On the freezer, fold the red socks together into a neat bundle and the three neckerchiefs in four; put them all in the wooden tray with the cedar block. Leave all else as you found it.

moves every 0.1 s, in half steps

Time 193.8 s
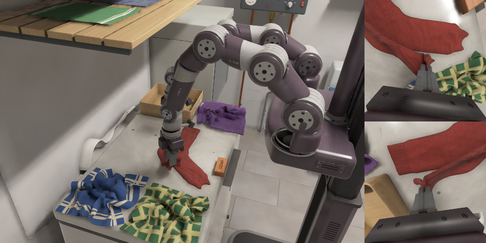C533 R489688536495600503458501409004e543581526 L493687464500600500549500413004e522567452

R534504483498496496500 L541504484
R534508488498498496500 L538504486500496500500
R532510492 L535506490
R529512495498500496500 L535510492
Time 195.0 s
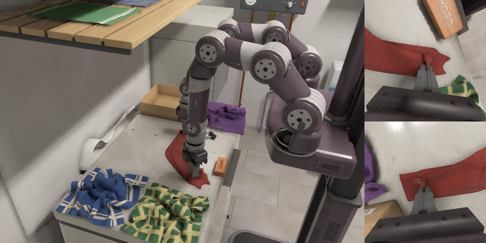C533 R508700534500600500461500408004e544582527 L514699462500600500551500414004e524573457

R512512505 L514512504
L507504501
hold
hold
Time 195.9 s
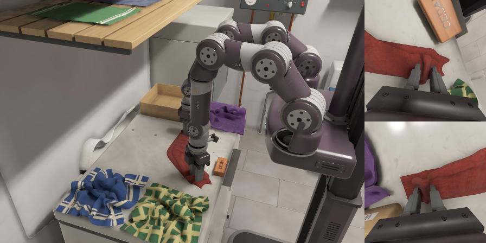C533 R510701536500600500460500408027e544583529 L516701461500600500551500414027e525575457

R505496509 L509498491
R506498511500500500511 L509498491500500500511
R506498511 L508498489
R505498509500500500511 L506500490500500500511
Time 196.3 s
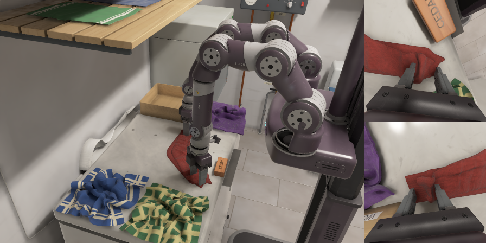C533 R511701538500600500460500408049e545583530 L518701459500600500551499414049e526574455

R507498508 L506500490
R507498508 L509498491
R506498506 L506498494
R505496504 L504496495
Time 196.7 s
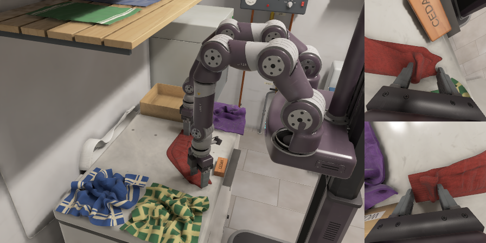C533 R512701540500600500460500408060e545583531 L519701457500600500551500414060e527575454

R502480504 L505488493
R500460500 L507478492
R499444494 L507470492
R499440489 L507468492
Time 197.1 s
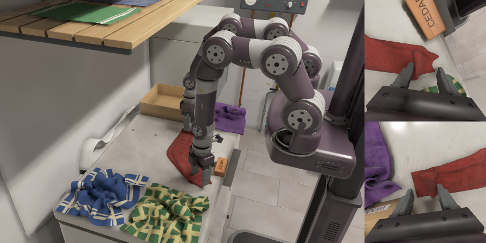C533 R511694540500600500460500408060e547576531 L520697456500600500551499414060e529570452

R501460493 L504480495
R501486497
hold
hold
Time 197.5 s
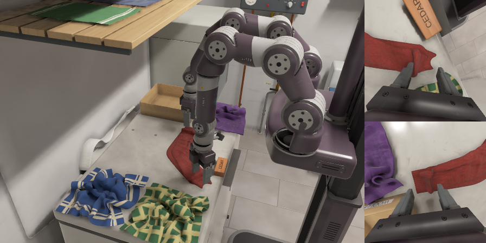C533 R511689539500600500460500408060e548573530 L520695455500600500551499414060e529568452

L502498499
hold
R502498499
R499500498
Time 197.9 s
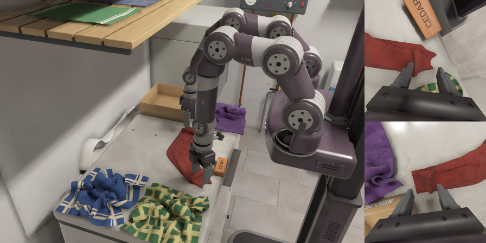C533 R511689539500600500460500408060e548573530 L520694455500600500551499414060e529568452

hold
R500498500
hold
hold
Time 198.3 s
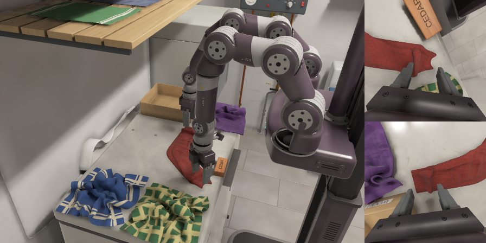C533 R511689539500600500460500408060e548573530 L520694455500600500551499414060e529568452

R509476511500496500500 L499498507500500500488
R516454525500492500500 L496498514
R523444533500492500500 L495498516
R524442535500492500500 L495500516501502502500
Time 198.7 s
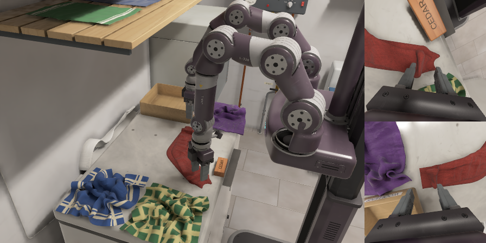C533 R514679544500600500465500406060e552566532 L519694458500600499551499414048e529568453

R527442540500490500500e518476508 L494500517e491502516
R529446544500490500500e534462520 L494498517e492502518
R531448547500488500500e520478512 L494500515e493502516
R533452551500488500500e519486510 L496500514e493502513
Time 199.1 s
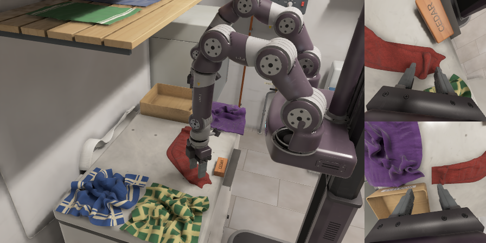C533 R520668554500600500473500404060e560557536 L517695462500600500550500414048e527568457

R536458553500488500500 L499500510e496502509
R538460557500486500500 L497498506e498502505
R541466557502484499500e517488514 L499500503e497502504
R541468557502484499500 L501502502
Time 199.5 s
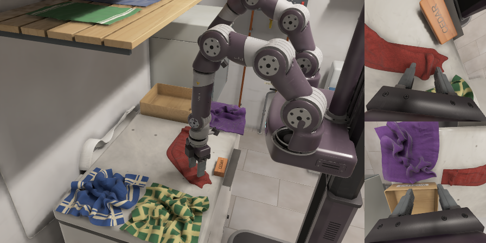C533 R528660567500600500484500401060e568552542 L516695463500600500550500414048e527569458

R544470558500486500500 L500506500
R545474560500486500500 L502510499
R544480558502486499500 L502512499
R541482557502488499500 L502514499
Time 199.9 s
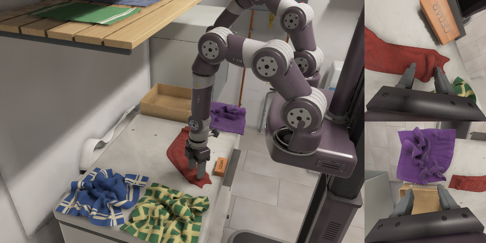C533 R538655580500600500494500400060e576548547 L516698464500600500550500414048e526571459

R539486554502490499500 L501516497
R537492546500490500500 L501514497
R522496527
R507498508502498499500 L502500499
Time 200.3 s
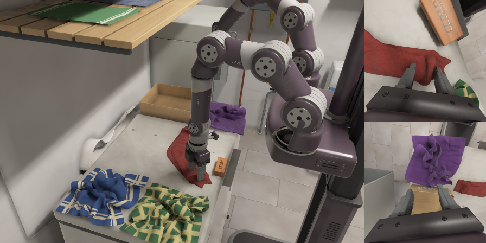C533 R544653589499600499500499400060e580548552 L516700464500600500550500414048e525574459

hold
hold
hold
hold
hold
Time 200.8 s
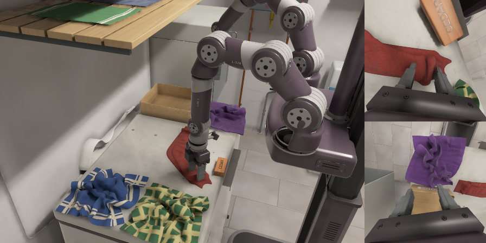C533 R544653589500600500500500400060e580548552 L516700464500600500550500414048e525574459

R500498496
hold
hold
hold
L501500497
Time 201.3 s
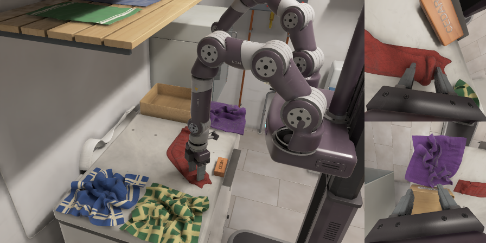C533 R544653588500600500500500400060e579548552 L516700464500600500550500414048e525574459

L501502497
L502504499
L502504499
L501504497
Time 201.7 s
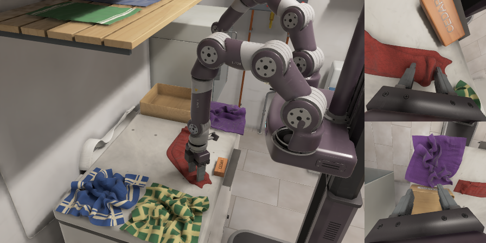C533 R544653588500600500500500400060e579548552 L516701464500600500550500414048e525575459

L501504497
L502504499
L504504498
L501504497
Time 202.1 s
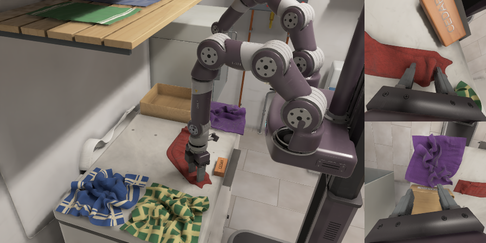C533 R544653588500600500500500400060e579548552 L516702464500600500550500414048e525575459

L501504497
hold
hold
L502504499500500500492
L501504502
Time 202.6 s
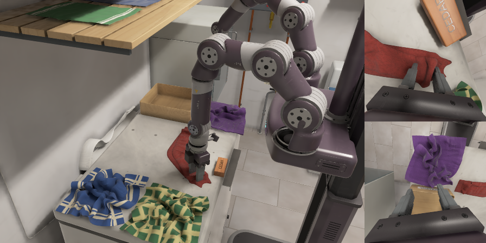C533 R544653588500600500500500400060e579548552 L516702464499600500550501414040e525575459

L499504503500500500492
L497502504
L497502504499500498492
L497504506
